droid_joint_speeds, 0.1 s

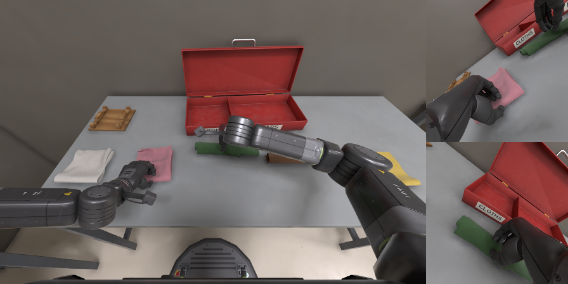R joints 64 27 -75 110 31 -87 77, 473 -37 905, 1 6 -100, 100 0 1, 18, tips 15 30 124, 21 63 126, 4 63 125, -13 64 121, -28 66 110. L joints 82 70 -123 144 -4 -68 104, 346 223 877, 24 -7 -97, -97 1 -25, 17, tips 16 -33 122, 21 -64 124, 4 -67 125, -12 -66 122, -27 -68 109. Torso joints 311. Base. Head 0 49. Camera 82 1 1397, 64 0 -77, 0 -100 0

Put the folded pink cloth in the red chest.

[0.00, 0.00, 0.00, 0.00, 0.00, 0.00, 0.00, 0.82, 0.000, 0.000, 0.000, 0.000, 0.000, 0.000, 0.000, 0.000, 0.000, 0.000, 0.000, 0.000, 0.000, 0.000, 0.000, -0.08, 0.02, -0.01, -0.02, -0.25, 0.00, 0.09, 0.98, 0.009, -0.038, -0.010, 0.000, 0.030, -0.010, 0.000, 0.030, 0.000, 0.000, 0.000, 0.000, 0.000, 0.000, 0.000, 0.000, 0.000, 0.000, 0.00, 0.00, 0.00]
